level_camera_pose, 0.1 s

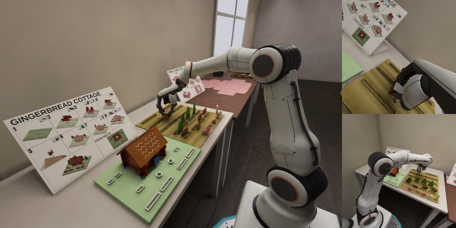R -43 421 843, -2 100 1, -93 -2 37, 22, tips 21 46 176, 33 90 177, 9 89 177, -14 58 82, -31 58 74. Base. Camera 482, -2 46 89, 100 5 0
R489605461498600501407498537022t500500500i500500500m500500500r500500500l500500500 B500500500

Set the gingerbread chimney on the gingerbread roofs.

R488596458498600501406498533007t501507498i499496499m500496499r500501498l500501498
